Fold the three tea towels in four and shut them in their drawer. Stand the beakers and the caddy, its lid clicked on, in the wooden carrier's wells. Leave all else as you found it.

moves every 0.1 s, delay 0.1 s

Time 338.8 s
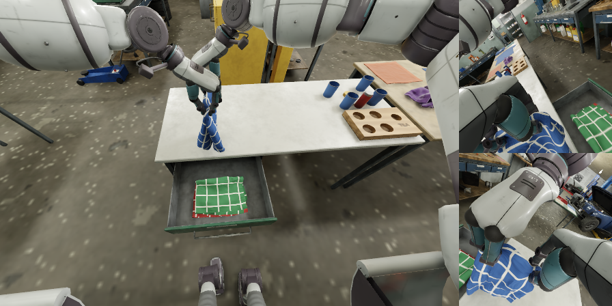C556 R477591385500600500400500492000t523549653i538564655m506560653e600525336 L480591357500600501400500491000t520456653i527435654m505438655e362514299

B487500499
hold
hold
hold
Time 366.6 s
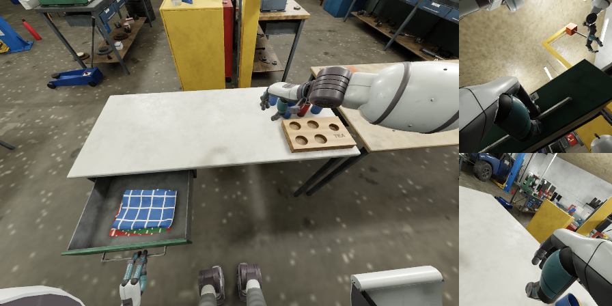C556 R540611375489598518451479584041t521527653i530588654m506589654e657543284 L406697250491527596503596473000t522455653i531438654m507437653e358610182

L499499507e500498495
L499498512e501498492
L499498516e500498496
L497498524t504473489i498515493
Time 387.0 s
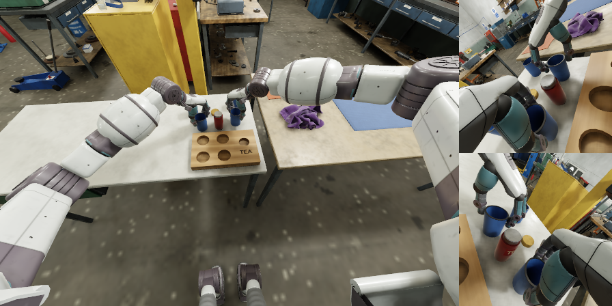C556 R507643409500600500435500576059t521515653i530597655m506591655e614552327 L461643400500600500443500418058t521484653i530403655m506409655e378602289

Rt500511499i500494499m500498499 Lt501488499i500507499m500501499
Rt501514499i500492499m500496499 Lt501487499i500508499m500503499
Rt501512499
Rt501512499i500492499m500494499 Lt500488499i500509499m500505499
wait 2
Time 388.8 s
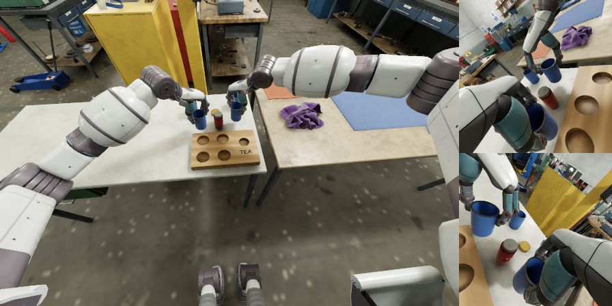C556 R507631406500600501435500576055t522518653i530595654m505591655e618547326 L463629388500600501441501419055t521481653i530405655m506408654e371597286

R502493488 L503501476499502500500
R503494486500499500500t500513499 L504502476500502500500
R503497481500498500500 L504505477500502500500
R503499478500498500500 L504506480
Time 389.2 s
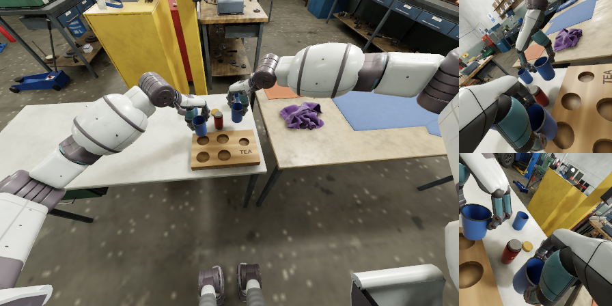C556 R508629401500600500434500575055t521518653i530595654m505591655e621545324 L464629378500600501439500420055t521481653i530405655m506408654e367598281

R501500477500498500500 L503508485499501500500
R501500480499498500500e508497494 L502509490499501500500
R501500486499498500500 L501507495
R501500491 L500505497
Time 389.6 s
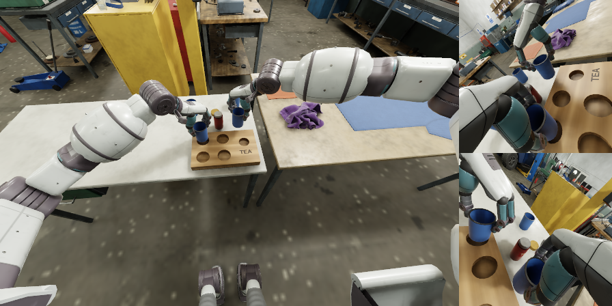C556 R509628392500600500432500573055t521518653i530595654m505591655e625545320 L465633373500600500438500421055t521481653i530405655m506408654e365600278

R501501494
L500501499
hold
R500500500
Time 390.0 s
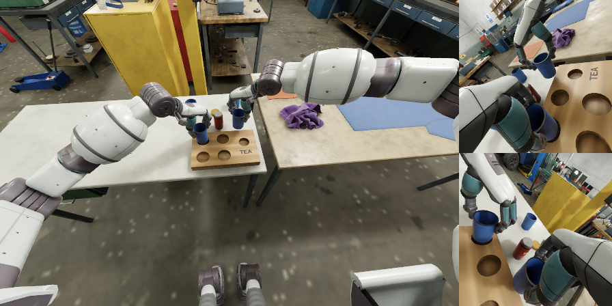C556 R509629390500600500431500573055t521518653i530595654m505591655e627545319 L465634372500600500438500421055t521481653i530405655m506408654e365601277

hold
L500501500
L501503500
L501507499
L501510499
L500511500
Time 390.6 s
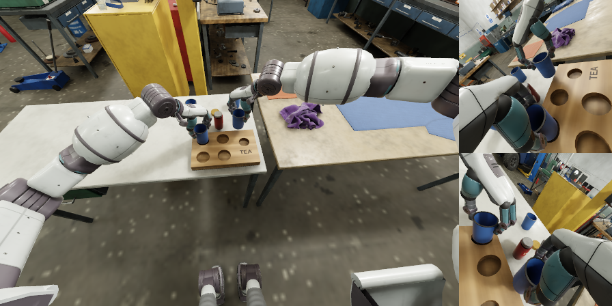C556 R509629390500600500431500573055t521518653i530595654m505591655e627545319 L465635372500600500438500421055t521481653i530405655m506408654e366601276

L500510500
L500508500
Rt499513498 L500507500
L500505500
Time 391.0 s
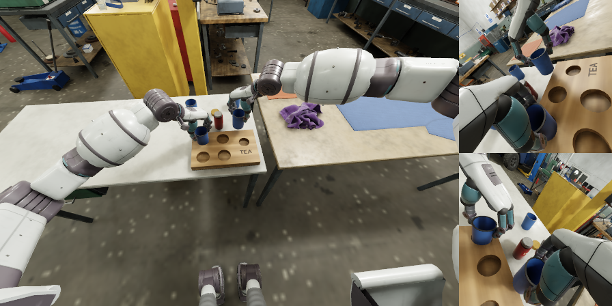C556 R509629390500600500431500573055t521518653i530595654m505591655e627545319 L466640372500600500438500421055t521481653i530405655m506408654e366603275

L500504500
hold
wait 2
Lt501494500i499504500m500502500
Lt500499500i500500501m500501500
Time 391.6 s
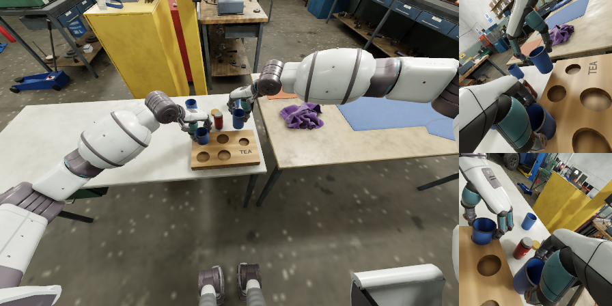C556 R509629390500600500431500573055t520518653i530595654m505591655e627545320 L466641372500600500438500421054t521481653i530405655m506408654e366603275

Lt500501500i500499500m500499500
hold
Lt500501500i500499499m500499500
L500501500t500501500i500499500m500498500
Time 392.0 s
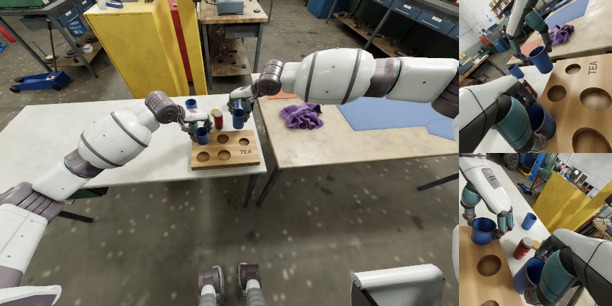C556 R509629390500600500431500573055t520518653i530595654m505591655e627545320 L466641372500600500438500421057t521483653i530403655m505407654e366603275

Lt500505500i500495500m500495500
Lt500507500i500492500m500489500
Lt500509500i500490500m500487500
Lt500506500
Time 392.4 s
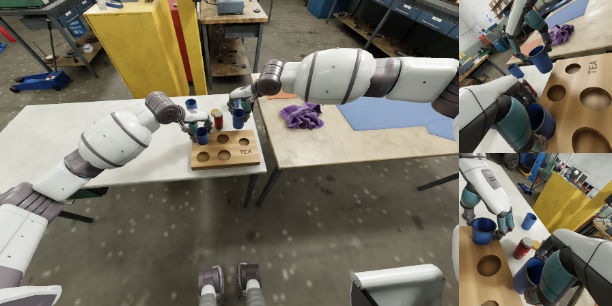C556 R509629390500600500431500573055t520518653i530595654m505591655e627545320 L465642372500600500438500421066t521487653i530399655m505402654e366604275

Rt501513499
hold
Lt501500500
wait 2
L500493500
